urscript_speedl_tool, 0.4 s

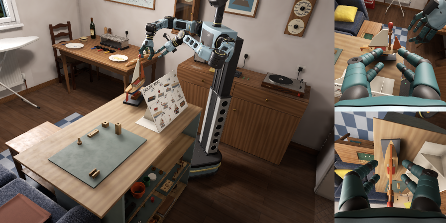R -114 637 1765, -12 95 -30, 94 2 -34, 49, tips 19 -33 131, 19 33 131, -19 33 131, -19 -33 131. L -9 543 1605, -69 66 28, 33 -5 94, 30, tips 19 23 131, 19 -23 131, -19 -23 131, -19 23 131. Base. Camera 924, 5 54 84, 100 -8 0

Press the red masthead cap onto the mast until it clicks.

speedl(in_tool([0.125, 0.005, -0.034, -0.03, -0.22, 0.00]), a=5) # right
rq_move(141) # right
set_thumb([0.000, 0.000, 0.000]) # right
set_index([0.000, 0.000, 0.000]) # right
set_middle([0.000, 0.000, 0.000]) # right
set_ring([0.000, 0.000, 0.000]) # right
speedl(in_tool([0.000, 0.002, -0.001, 0.00, 0.00, 0.00]), a=5) # left
rq_move(186) # left
set_thumb([0.000, 0.000, 0.000]) # left
set_index([0.000, 0.000, 0.000]) # left
set_middle([0.000, 0.000, 0.000]) # left
set_ring([0.000, 0.000, 0.000]) # left
set_base([0.000, 0.000, 0.000])
